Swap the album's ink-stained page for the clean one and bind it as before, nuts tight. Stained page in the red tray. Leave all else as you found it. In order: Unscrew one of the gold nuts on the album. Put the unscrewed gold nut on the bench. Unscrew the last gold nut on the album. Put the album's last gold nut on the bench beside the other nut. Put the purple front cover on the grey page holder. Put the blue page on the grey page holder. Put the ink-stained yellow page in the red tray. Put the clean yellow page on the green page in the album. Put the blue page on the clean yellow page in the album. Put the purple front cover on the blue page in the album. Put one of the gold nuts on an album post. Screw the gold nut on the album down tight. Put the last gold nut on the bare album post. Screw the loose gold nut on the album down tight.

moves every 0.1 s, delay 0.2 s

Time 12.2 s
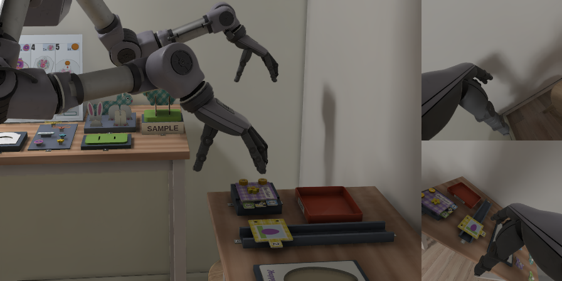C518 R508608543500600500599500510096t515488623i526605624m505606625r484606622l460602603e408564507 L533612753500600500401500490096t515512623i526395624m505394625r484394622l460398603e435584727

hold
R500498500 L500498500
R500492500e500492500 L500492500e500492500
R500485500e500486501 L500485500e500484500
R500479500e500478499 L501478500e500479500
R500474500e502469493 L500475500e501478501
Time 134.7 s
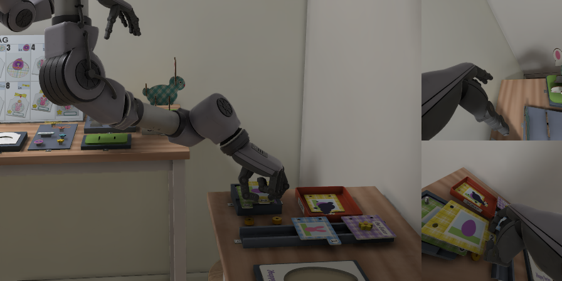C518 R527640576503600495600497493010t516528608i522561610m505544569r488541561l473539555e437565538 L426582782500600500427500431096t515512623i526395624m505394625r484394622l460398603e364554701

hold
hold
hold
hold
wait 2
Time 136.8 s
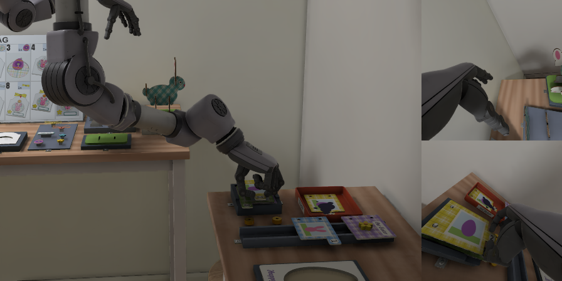C518 R527643584506600492600494494010t516528608i522561610m505544569r488541561l473539555e436568547 L426582782500600500427500431096t515512623i526395624m505394625r484394622l460398603e364554701

R500506500501500500500
R500504500
R500501500501500500500
hold
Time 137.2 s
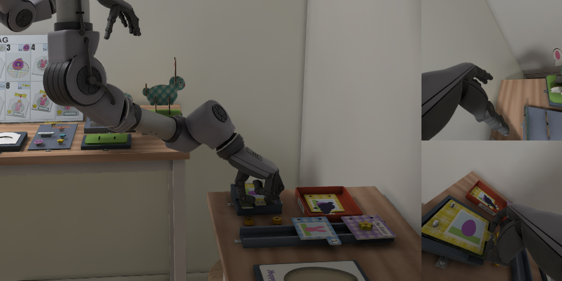C518 R527646584505600494600494494010t516528608i522561610m505544569r488541561l473539555e436568547 L426582782500600500427500431096t515512623i526395624m505394625r484394622l460398603e364554701

R500500500
hold
hold
Rt500501500
Ri500499500
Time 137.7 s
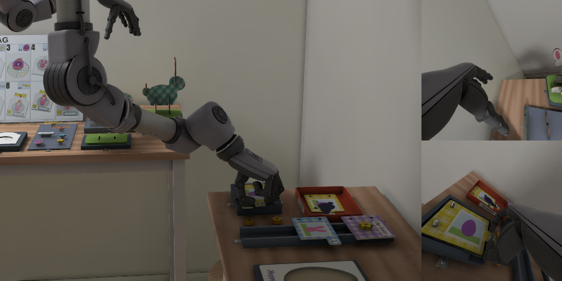C518 R527646584506600495600494494010t516528608i522561610m505544569r488541561l473539555e436568547 L426582782500600500427500431096t515512623i526395624m505394625r484394622l460398603e364554701

Rt500499500i500501500
hold
Rt500499500i500502500
Rt500496500i501506500m500500503r500499502l500499502
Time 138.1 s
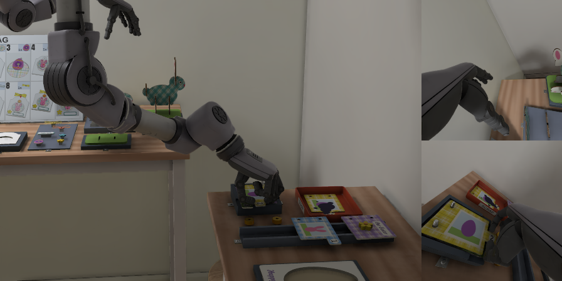C518 R527646584506600495600494494011t516527608i522561610m505544569r488541561l473539555e436568547 L426582782500600500427500431096t515512623i526395624m505394625r484394622l460398603e364554701

Rt500495500i501508500m500500504r500499504l500499503
Rt500497500m500500504l500499503
Rm500500503r500500503l500500502
Rt500501500
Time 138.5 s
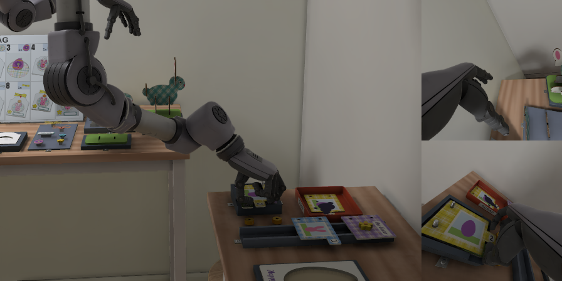C518 R527646584506600495600494494019t516522608i523568610m505544572r489540564l473538558e436568547 L426582782500600500427500431096t515512623i526395624m505394625r484394622l460398603e364554701

Rl500500501
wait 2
R500494500
R500488500
R500480500
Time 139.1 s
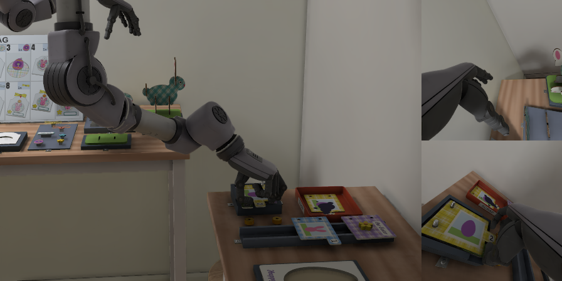C518 R527645584506600495600494494018t516523608i523569610m505544574r489540566l473537559e436568547 L426582782500600500427500431096t515512623i526395624m505394625r484394622l460398603e364554701

R501475499
R506474493
R511479485t500501500i500499500
R521486475t500503500i500497499
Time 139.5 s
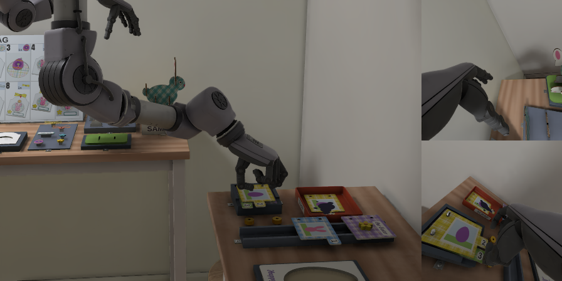C518 R527636583506600495600494494018t516523608i523569610m505544574r489540566l473537559e435567542 L426582782500600500427500431096t515512623i526395624m505394625r484394622l460398603e364554701

R528495466501500500500t500501500i500499500
R531499461
R531500460501500500500
R532500461502500500500
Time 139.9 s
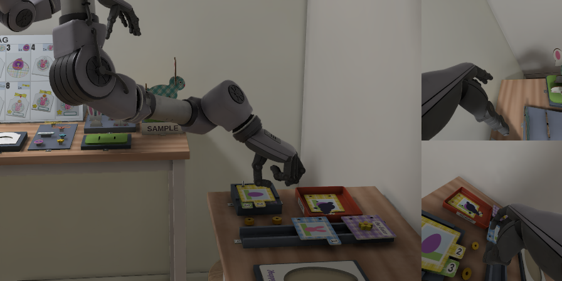C518 R538632570505600496600494494016t516525608i523568610m505544574r489540566l473537559e446561530 L426582781500600500427500431096t515512623i526395624m505394625r484394622l460398603e364554701

R532500461
R532500461
R530500463501500499500
R525505469
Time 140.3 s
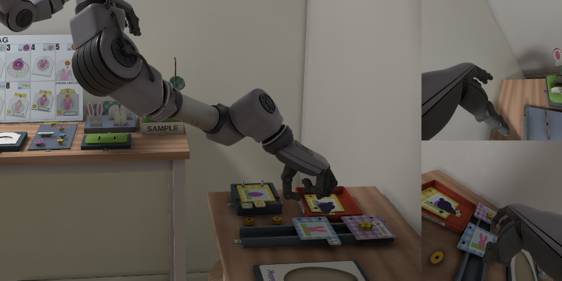C518 R552633553505600498600495494016t516524608i523568610m505544574r489540566l473537559e458553521 L426582782500600500427500431096t515512623i526395624m505394625r484394622l460398603e364554701

R518511477
R510519488
R503522496
R500521500
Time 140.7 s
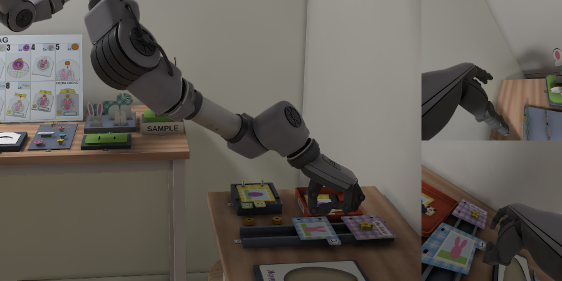C518 R561637542506600499600494494016t516524608i523568610m505544574r489540566l473537559e464553523 L426582781500600500427500431096t515512623i526395624m505394625r484394622l460398603e364554701

R500515500500500500500
R500508500
hold
hold
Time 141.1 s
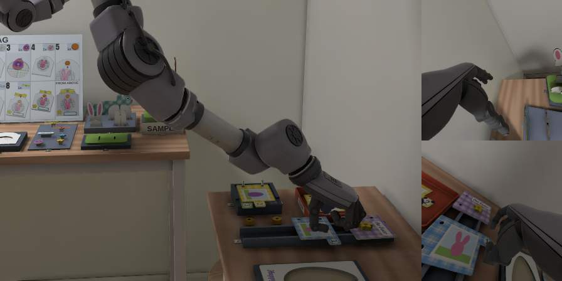C518 R561643542506600499600494494016t516524608i523568610m505544574r489540566l473537559e465556529 L426582782500600500427500431096t515512623i526395624m505394625r484394622l460398603e364554701

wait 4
R500503500500501500500
R500507500
R500509501
R500508500500501500500
